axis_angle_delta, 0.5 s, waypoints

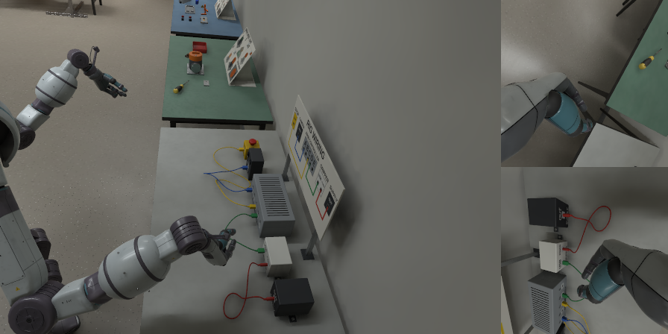R 632 -621 963, 86 40 -32, -16 -39 -91, 6, tips 21 39 153, 24 77 155, 9 54 92. L 668 432 967, 67 -64 -37, 0 -50 86, 10, tips 22 -36 153, 23 -80 155, 9 -54 93. Base. Camera 168 -1133 1885, 52 55 -65, 79 -60 14

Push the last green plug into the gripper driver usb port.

right position: -2.1 3.4 0.3; rotation: -0.74 -0.23 0.63 7.6; gripper: 0.7; thumb: 0.0 0.0 0.0; index: 0.0 0.0 0.0; middle: 0.0 0.0 0.0
left position: 0.0 0.0 0.0; rotation: 0.64 0.64 0.44 0.1; gripper: 1.1; thumb: 0.0 0.0 0.0; index: 0.0 0.0 0.0; middle: 0.0 0.0 0.0
base: 0.0 0.0 0.0
